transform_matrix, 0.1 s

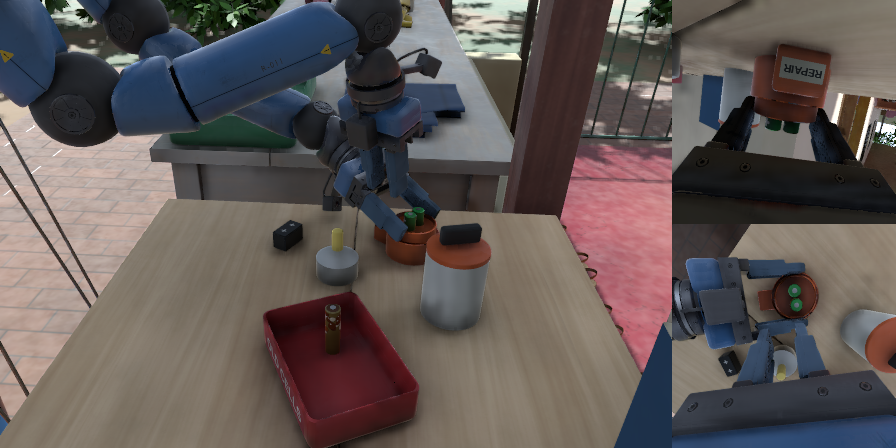R 632 -138 123, 18 15 -97, 65 -76 1, 28. L 678 -127 53, 54 -75 -38, 81 59 0, 65. Base. Camera 466 -805 457, 12 85 -51, 99 -14 1
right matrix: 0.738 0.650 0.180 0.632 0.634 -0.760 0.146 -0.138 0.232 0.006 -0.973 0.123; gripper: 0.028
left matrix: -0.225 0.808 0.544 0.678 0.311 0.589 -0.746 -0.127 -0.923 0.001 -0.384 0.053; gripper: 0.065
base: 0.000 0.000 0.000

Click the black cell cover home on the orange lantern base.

right matrix: 0.691 0.695 0.196 0.584 0.669 -0.719 0.191 -0.133 0.273 -0.001 -0.962 0.118
left matrix: -0.238 0.809 0.537 0.675 0.327 0.587 -0.740 -0.128 -0.915 0.000 -0.404 0.042; gripper: 0.055
